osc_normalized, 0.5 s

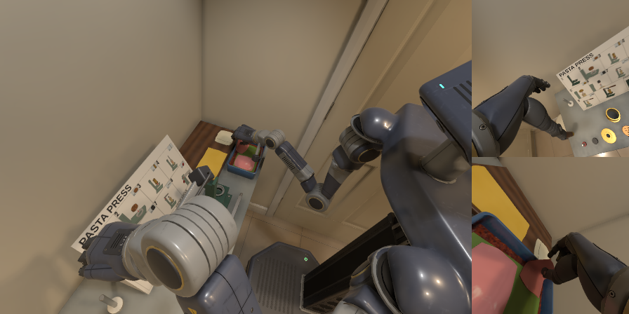R 491 -398 852, 24 -45 -86, 95 -7 30, 14, tips 15 26 125, 15 67 126, 7 44 74, -10 40 66, -21 39 60. L 537 293 1186, 0 0 -100, -100 0 0, 96, tips 15 12 123, 21 -106 124, 4 -106 125, -13 -107 122, -28 -104 102. Base. Camera 387 378 1603, 8 -66 -74, -96 -26 12

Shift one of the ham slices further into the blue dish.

[-0.032, -0.099, -0.009, 0.443, -0.030, 0.132, 0.71, 0.000, 0.000, 0.000, 0.000, 0.000, 0.000, 0.000, 0.000, 0.000, 0.000, 0.000, 0.000, 0.000, 0.000, 0.000, 0.000, 0.000, 0.000, 0.000, 0.000, 0.000, -1.00, 0.000, 0.000, 0.000, 0.000, 0.000, 0.000, 0.000, 0.000, 0.000, 0.000, 0.000, 0.000, 0.000, 0.000, 0.000, 0.000, 0.000, 0.000]
